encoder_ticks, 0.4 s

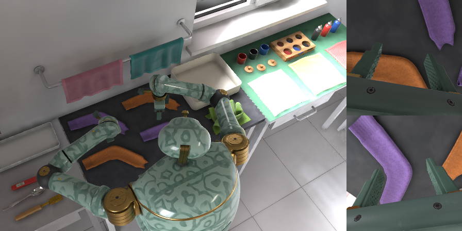R joints 82 29 -63 100 129 -140 54, 509 -131 116, 0 1 -100, 91 -42 -1, 68. L joints 87 40 -79 121 94 -110 110, 508 141 95, 39 -3 -92, -5 -100 1, 68. Torso joints 243. Base. Camera -289 329 1451, 46 -32 -83, -49 -87 6
2985,2376,1327,3191,3520,458,2661,68,3033,2508,1149,3421,3117,798,3300,68,243,0,0,2048

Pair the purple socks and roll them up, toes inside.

2954,2244,1344,3075,3443,439,2475,61,2978,2538,1191,3342,3003,898,3138,61,243,0,0,2048
